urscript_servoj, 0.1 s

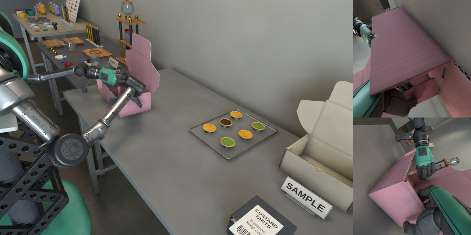R joints 32 33 -25 104 71 -63 -67, 534 -90 56, 43 17 -89, 2 98 20, 39, tips 15 26 124, 21 82 126, 4 77 125, -13 72 122, -28 72 110. L joints 10 27 -21 115 27 -29 -78, 570 121 66, 93 15 -33, -16 99 -1, 0, tips 13 -41 123, 21 -54 125, 4 -54 126, -12 -43 119, -28 -49 110. Torso joints 217. Base. Camera 118 -959 594, 50 68 -54, 82 -56 5
servoj([0.5542, 0.5720, -0.4376, 1.8074, 1.2319, -1.1034, -1.1738]) # right
rq_move(152) # right
set_thumb([0.015, 0.026, 0.124]) # right
set_index([0.021, 0.082, 0.126]) # right
set_middle([0.004, 0.077, 0.125]) # right
set_ring([-0.013, 0.072, 0.122]) # right
set_little([-0.028, 0.072, 0.110]) # right
servoj([0.1820, 0.4765, -0.3648, 1.9996, 0.4678, -0.5059, -1.3566]) # left
rq_move(255) # left
set_thumb([0.013, -0.041, 0.123]) # left
set_index([0.021, -0.054, 0.125]) # left
set_middle([0.004, -0.054, 0.126]) # left
set_ring([-0.012, -0.043, 0.119]) # left
set_little([-0.028, -0.049, 0.110]) # left
set_torso([0.217])
set_base([0.000, 0.000, 0.0000])

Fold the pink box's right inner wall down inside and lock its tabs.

servoj([0.5610, 0.5742, -0.4456, 1.7874, 1.2265, -1.1106, -1.1858]) # right
rq_move(159) # right
set_thumb([0.015, 0.029, 0.124]) # right
set_index([0.021, 0.082, 0.125]) # right
set_ring([-0.013, 0.068, 0.122]) # right
set_little([-0.028, 0.067, 0.110]) # right
servoj([0.1787, 0.4755, -0.3734, 1.9739, 0.4675, -0.4804, -1.3654]) # left
set_thumb([0.018, -0.067, 0.111]) # left
set_index([0.020, -0.039, 0.119]) # left
set_middle([0.005, -0.044, 0.121]) # left
set_ring([-0.012, -0.045, 0.120]) # left
set_base([0.000, 0.000, -0.0003])
